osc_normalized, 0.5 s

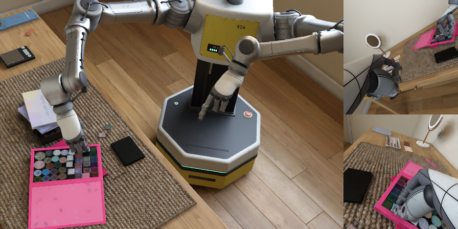R 721 -445 42, -13 25 -96, 92 40 -2, 0, tips 17 40 134, 17 60 136, 7 47 81, -11 44 72. L 597 -29 183, 16 -8 -98, -89 41 -18, 0, tips 27 -85 102, 31 -118 131, 6 -44 71, -10 -41 63. Camera 1711 -99 1319, -68 -4 -73, -14 99 8

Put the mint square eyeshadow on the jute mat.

[0.002, 0.005, -0.013, 0.000, 0.000, 0.000, 0.99, 0.000, 0.000, 0.000, 0.000, 0.000, 0.000, 0.000, 0.000, 0.000, 0.000, 0.000, 0.000, 0.000, 0.000, 0.000, 0.000, 0.000, 0.000, 1.00, 0.000, 0.000, 0.000, 0.000, 0.000, 0.000, 0.000, 0.000, 0.000, 0.000, 0.000, 0.000]
